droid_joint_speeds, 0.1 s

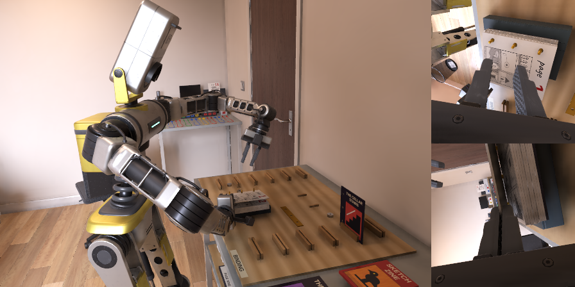R joints 68 28 -122 101 -113 -26 -102, 338 89 82, 9 98 -15, 5 -16 -99, 1. L joints 91 57 -96 95 -63 92 -45, 389 240 187, -37 -29 -88, 91 8 -41, 26. Torso joints 465. Base. Camera 458 -946 604, -16 95 -27, 99 15 -5

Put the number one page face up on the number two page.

[0.00, 0.00, 0.00, 0.00, 0.00, 0.00, 0.00, 1.00, 0.00, 0.00, 0.00, 0.00, 0.00, 0.00, 0.00, 0.76, 0.000, 0.000, 0.000, 0.00]
